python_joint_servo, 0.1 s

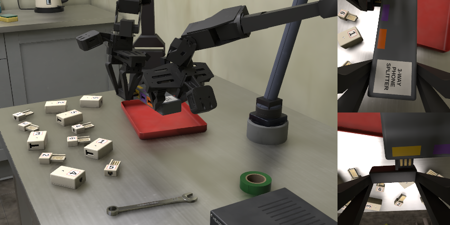R joints 53 5 102 -7 68 61, 311 -172 979, 14 -1 -99, 8 100 0, 53. L joints 63 24 83 22 47 139, 264 -52 974, -3 -54 -84, -100 5 0, 48. Camera 765 736 1312, -51 -79 -36, -84 54 -1
right.servo_j([0.933, 0.092, 1.784, -0.126, 1.191, 1.056])
right.gripper.move(0.053)
left.servo_j([1.100, 0.411, 1.443, 0.378, 0.815, 2.420])
left.gripper.move(0.048)

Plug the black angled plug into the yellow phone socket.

right.servo_j([0.945, 0.092, 1.784, -0.123, 1.215, 1.098])
right.gripper.move(0.048)
left.servo_j([1.095, 0.411, 1.442, 0.375, 0.825, 2.471])
left.gripper.move(0.044)
